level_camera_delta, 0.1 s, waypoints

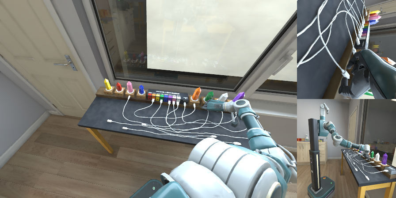R 439 645 484, 10 80 59, -99 0 17, 14, tips 17 25 107, 17 65 108, 7 44 74, -10 40 66, -21 39 60. Base. Head -35 48. Camera 695, 0 75 67, 100 0 0

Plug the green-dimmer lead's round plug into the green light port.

R501502500501500500497t500503500i500499500m500500500r500499498l500500499 B500500500 E501499
